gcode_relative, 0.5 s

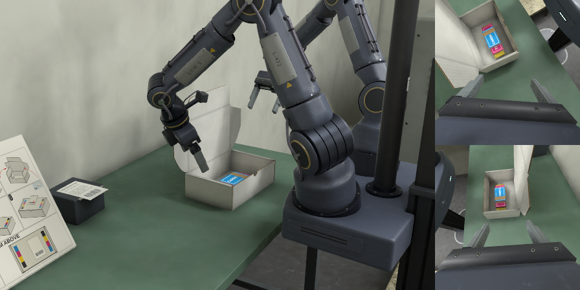R 461 -244 983, 0 67 -74, 100 0 0, 80. L 419 187 956, -8 -46 -88, -87 46 -16, 104. Base. Camera -388 1267 1483, 53 -78 -34, -82 -57 1

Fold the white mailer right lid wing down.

T1 G91 G1 X0.2 Y0.3 Z0.0
T2 G91 G1 X36.3 Y13.6 Z25.8 A-8.9 B13.5 C23.6 S104.2
